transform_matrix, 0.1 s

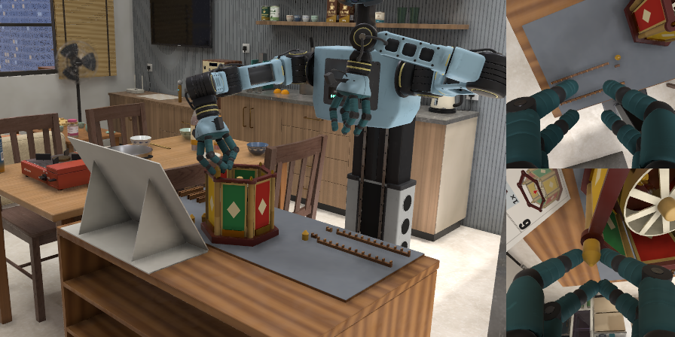R 602 -63 218, 7 41 -91, -98 18 0, 13, tips 18 -14 131, 19 16 130, -19 15 129, -19 2 127. L 409 187 333, 16 -6 -98, -35 -94 0, 24, tips 19 20 131, 19 -20 131, -19 -20 131, -19 20 131. Base. Camera 1582 962 590, -71 -66 -25, -68 73 2
right matrix: -0.166 -0.983 0.075 0.602 -0.893 0.182 0.411 -0.063 -0.417 0.001 -0.909 0.218; gripper: 0.013; thumb: 0.018 -0.014 0.131; index: 0.019 0.016 0.130; middle: -0.019 0.015 0.129; ring: -0.019 0.002 0.127
left matrix: 0.923 -0.347 0.163 0.409 -0.342 -0.938 -0.061 0.187 0.175 0.001 -0.985 0.333; gripper: 0.024; thumb: 0.019 0.020 0.131; index: 0.019 -0.020 0.131; middle: -0.019 -0.020 0.131; ring: -0.019 0.020 0.131
base: 0.000 0.000 0.000

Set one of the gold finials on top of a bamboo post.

right matrix: -0.166 -0.983 0.075 0.602 -0.893 0.182 0.411 -0.063 -0.418 0.001 -0.908 0.217; gripper: 0.000; thumb: 0.018 -0.010 0.130; index: 0.019 0.009 0.128; middle: -0.019 0.013 0.128; ring: -0.019 0.004 0.126
left matrix: 0.924 -0.347 0.163 0.409 -0.342 -0.938 -0.061 0.187 0.174 0.001 -0.985 0.333; thumb: 0.019 0.019 0.131; ring: -0.019 0.019 0.131
